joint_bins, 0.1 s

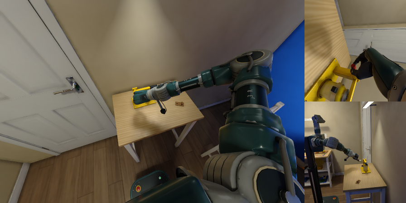R joints 99 53 -130 112 7 -9 21, 556 -102 133, 71 3 -70, -4 100 0, 4, tips 15 35 124, 16 62 125, 7 45 63, -10 43 56, -22 42 51. Torso joints 785. Camera 124 -32 650, 58 -22 -78, -36 -93 0

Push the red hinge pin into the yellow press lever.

128 128 128 128 128 128 128 0 128 128 128 128 128 128 128 128 128 128 128 128 128 128 128 128
